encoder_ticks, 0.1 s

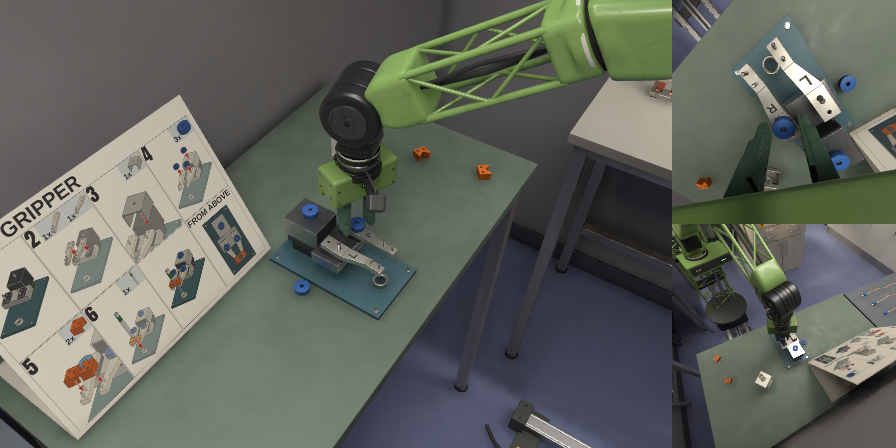R joints 0 53 69 0 58 37, 1054 3 83, 0 0 -100, 61 79 0, 34. Torso joints 623. Base. Camera 821 670 844, 26 -63 -73, -93 -36 -1
2047,2647,2830,2051,2713,2474,34,623,0,0,2048

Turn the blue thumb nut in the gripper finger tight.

2047,2647,2832,2051,2713,2240,34,623,0,0,2048
